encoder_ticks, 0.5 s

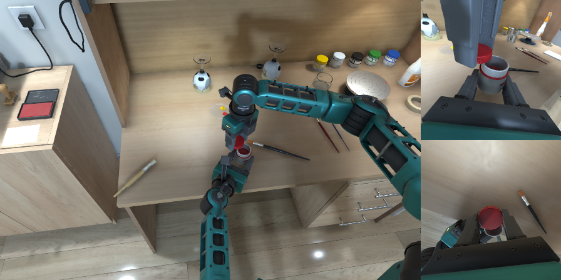R joints 68 50 -64 85 76 -98 -138, 504 -312 112, -1 0 -100, -19 -98 0, 48. L joints 45 -18 -60 44 -79 29 -76, 472 -306 58, 15 -95 -26, -99 -16 0, 50. Torso joints 141. Camera 294 125 771, 34 -48 -81, -80 -60 2
2819,2619,1320,3019,2909,938,481,48,2558,1848,1360,2546,1154,2374,1182,50,141

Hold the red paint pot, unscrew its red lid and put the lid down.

2804,2442,1308,2635,2825,1061,558,38,2558,1848,1361,2549,1155,2374,1181,40,141
